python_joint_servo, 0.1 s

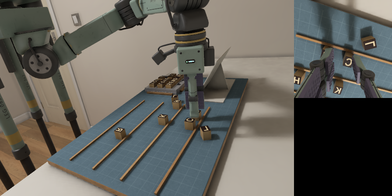R joints -38 108 91 90 -109 -90 -59, 762 -79 75, -1 1 -100, 12 -99 -1, 30. Torso joints 583. Base. Camera 844 -506 295, -40 83 -39, 92 36 -16
arm.servo_j([-0.664, 1.893, 1.585, 1.577, -1.899, -1.567, -1.029])
arm.gripper.move(0.030)
torso.move(0.583)
base.move(0.000, 0.000, 0.000)

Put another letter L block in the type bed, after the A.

arm.servo_j([-0.550, 1.907, 1.637, 1.470, -1.909, -1.546, -1.259])
torso.move(0.584)
